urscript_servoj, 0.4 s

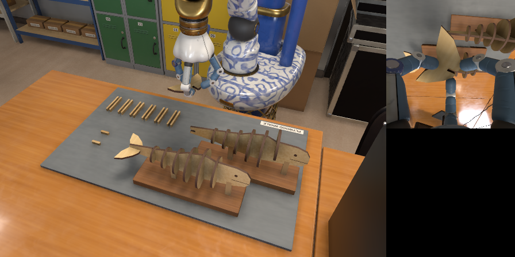R joints -3 23 12 76 -4 81 -61, 539 95 271, 1 1 -100, 25 97 1, 35, tips 0 -29 133, 21 12 133, -21 12 133. Torso joints 407. Base. Camera 1045 424 686, -62 -41 -67, -55 84 -1
servoj([-0.0444, 0.3961, 0.2118, 1.3309, -0.0776, 1.4159, -1.0652])
rq_move(192)
set_thumb([0.000, -0.029, 0.133])
set_index([0.021, 0.012, 0.133])
set_middle([-0.021, 0.012, 0.133])
set_torso([0.407])
set_base([0.000, 0.000, 0.0000])

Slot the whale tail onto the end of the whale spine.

servoj([0.0809, 0.4113, 0.2643, 1.5843, -0.1071, 1.1631, -1.4742])
rq_move(218)
set_thumb([0.000, -0.023, 0.130])
set_index([0.016, 0.008, 0.130])
set_middle([-0.015, 0.007, 0.129])
set_base([0.000, 0.000, -0.0001])
